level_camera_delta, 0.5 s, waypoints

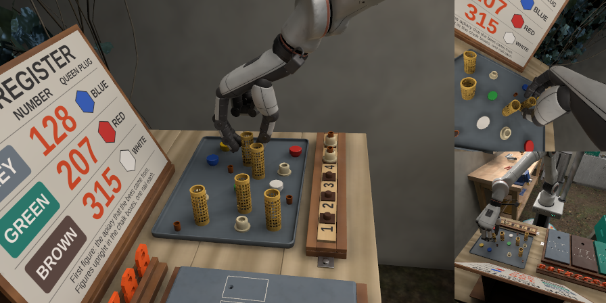R 0 442 801, -3 100 1, -93 -3 37, 27, tips 21 42 177, 34 91 178, 9 91 178, -14 57 94, -31 55 84. Camera 498, -5 50 87, 100 9 0

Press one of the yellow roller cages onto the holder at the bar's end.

R500502500500500500491t500506500i500495500m500495500r500500500l500500500
